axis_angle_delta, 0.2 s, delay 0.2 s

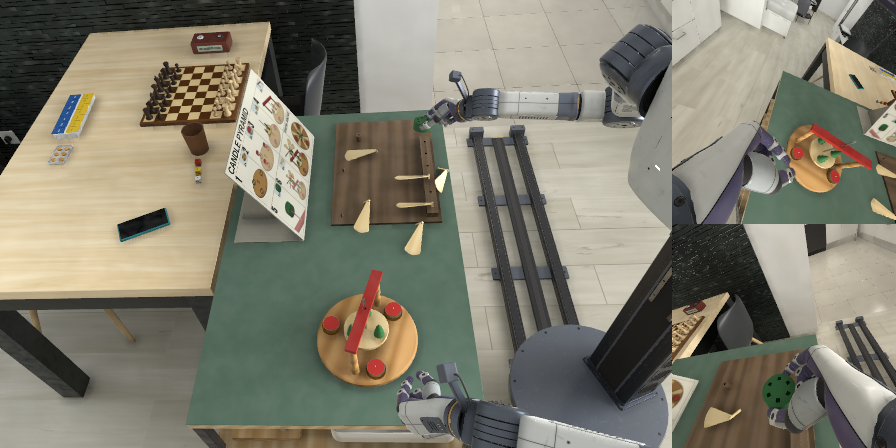R 241 -685 108, 72 -31 -62, -55 -80 -24, 30, tips 15 15 124, 15 75 125, 6 45 63, -10 43 56, -22 42 51. L 621 37 194, -28 -77 -57, -91 3 41, 0, tips 15 -37 124, 16 -57 126, 6 -44 74, -10 -40 66, -22 -39 59. Base. Camera 810 367 1084, -16 -62 -77, -94 34 -9

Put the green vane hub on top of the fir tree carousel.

right position: 6.7 8.6 3.0; rotation: -0.11 0.07 0.99 17.0; gripper: 1.5; thumb: 0.1 1.5 -0.2; index: 0.2 -1.5 -0.3; middle: 0.0 0.0 0.0; ring: 0.0 0.0 0.0; little: 0.1 -0.1 0.1
left position: 0.0 0.0 0.0; thumb: 0.0 0.0 0.0; index: 0.0 0.0 0.0; middle: 0.0 0.0 0.0; ring: 0.0 0.0 0.0; little: 0.0 0.0 0.0
base: 0.0 0.0 0.0
